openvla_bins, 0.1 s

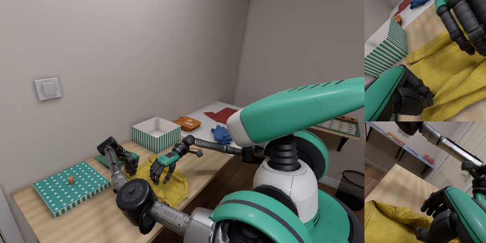R -93 262 849, -32 95 4, -66 -20 -72, 32, tips 15 24 124, 21 70 125, 4 70 125, -12 70 122, -28 72 109. L -239 245 927, -5 91 41, -53 33 -78, 0, tips 15 -39 125, 21 -51 126, 4 -47 126, -12 -47 122, -28 -48 109. Base. Camera 648, 5 -91 -41

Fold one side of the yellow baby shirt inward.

132 122 131 134 131 124 84 128 128 128 128 128 128 128 128 128 128 128 128 128 128 128 128 128 128 128 128 128 0 128 128 128 128 128 128 128 128 128 128 128 128 128 128 128 128 128 128
